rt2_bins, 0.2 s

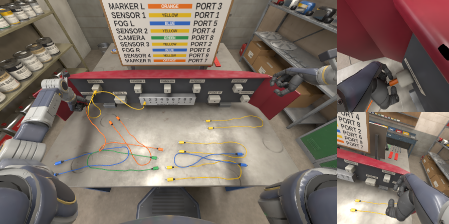R 487 -437 1100, 6 37 -93, 99 -16 0, 14, tips 17 26 106, 17 68 107, 6 43 74, -10 41 65, -21 40 59. L 601 499 875, 34 -47 -81, 0 -87 50, 10, tips 16 -29 106, 18 -63 108, 6 -45 64, -10 -43 56, -22 -42 51. Base. Head 0 52. Camera 109 0 1435, 61 0 -79, 0 -100 0

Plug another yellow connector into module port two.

0 128 128 128 128 128 128 215 128 128 128 128 128 128 128 128 128 128 128 128 128 128 128 128 128 128 128 128 128 214 129 127 128 128 128 128 128 129 132 128 128 130 128 129 131 128 128 128 128 128
